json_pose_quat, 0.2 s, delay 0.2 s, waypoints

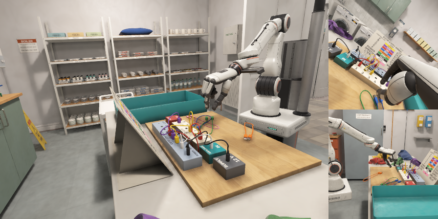R 563 -9 152, 29 -13 -95, 91 -26 31, 6, tips 21 47 177, 22 86 178, 9 62 105, -14 57 93, -30 55 84. Base. Camera 1194 536 388, -53 -80 -29, -82 57 -6
{"arm": {"position": [0.563, -0.009, 0.152], "rotation": [0.142, 0.790, 0.592, 0.075], "gripper": 0.006, "thumb": [0.021, 0.047, 0.177], "index": [0.022, 0.086, 0.178], "middle": [0.009, 0.062, 0.105], "ring": [-0.014, 0.057, 0.093], "little": [-0.030, 0.055, 0.084]}, "base": [0.000, 0.000, 0.000]}

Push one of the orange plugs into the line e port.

{"arm": {"position": [0.534, 0.054, 0.142], "rotation": [0.068, 0.890, 0.430, 0.133], "gripper": 0.005, "little": [-0.030, 0.055, 0.085]}, "base": [0.001, -0.001, 0.000]}
